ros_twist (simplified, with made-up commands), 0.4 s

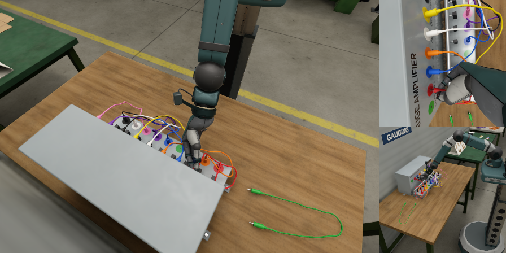R 759 81 984, 86 41 -31, -12 -43 -90, 1, tips 14 35 124, 16 60 125, 7 43 69. Camera 929 135 1447, -51 -20 -83, -35 94 -1

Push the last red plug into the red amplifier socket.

twist: {linear: {x: -0.010, y: 0.005, z: -0.007}, angular: {x: 0.27, y: -0.27, z: -0.24}}
gripper: {position: 0.005}
thumb: {thumb_x: 0.000, thumb_y: -0.004, thumb_z: 0.002}
index: {index_x: 0.000, index_y: 0.003, index_z: 0.001}
middle: {middle_x: 0.000, middle_y: 0.002, middle_z: 0.005}
